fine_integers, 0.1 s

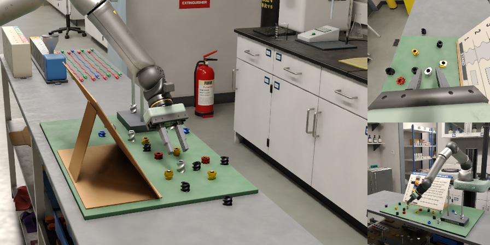R 641 -258 75, 11 -67 -73, -99 -16 0, 35. Base. Camera 97 -1693 661, 35 88 -32, 93 -36 1
64089,-25838,7500,19418,-16497,7620,3501,0,0,0

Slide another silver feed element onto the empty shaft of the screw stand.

64638,-27013,7499,19453,-16461,7675,3501,5,-10,1
